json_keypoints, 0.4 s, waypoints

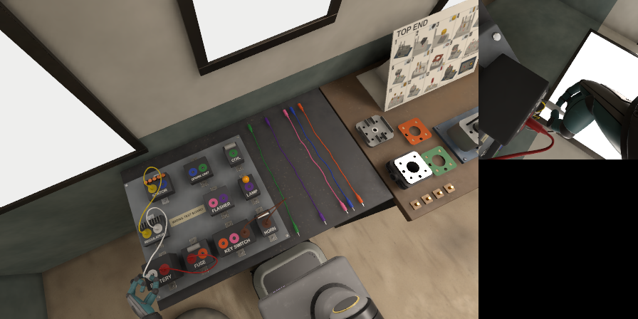R 385 422 128, 77 -55 -34, 58 81 0, 1, tips 15 29 90, 16 48 92, 6 38 54. Base. Camera 282 130 901, 35 -11 -93, -45 -89 -6
{"arm": {"points": [292.7, 487.8, 168.2, 378.3, 413.2, 128.0, 390.8, 430.6, 127.9], "thumb": [15.3, 28.7, 90.3], "index": [15.7, 47.5, 91.8], "middle": [5.5, 37.8, 53.8]}, "base": [0.0, 0.0, 0.000]}

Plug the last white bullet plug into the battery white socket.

{"arm": {"points": [290.9, 484.3, 156.0, 376.9, 410.2, 116.0, 388.6, 426.4, 115.9], "thumb": [18.5, 48.4, 78.0], "index": [20.4, 28.5, 77.6], "middle": [5.5, 37.8, 52.8]}, "base": [0.0, -0.1, 0.000]}
